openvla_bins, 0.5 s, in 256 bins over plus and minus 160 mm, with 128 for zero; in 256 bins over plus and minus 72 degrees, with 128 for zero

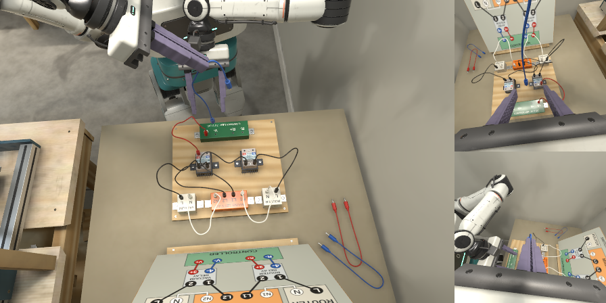R -51 -169 553, 72 24 65, 7 91 -41, 2. L -53 -123 816, 6 84 55, -100 7 -1, 70. Base. Camera 930, -2 -40 -91

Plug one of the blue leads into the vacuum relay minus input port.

128 128 128 128 128 128 0 128 128 128 128 128 128 140 128 128 128
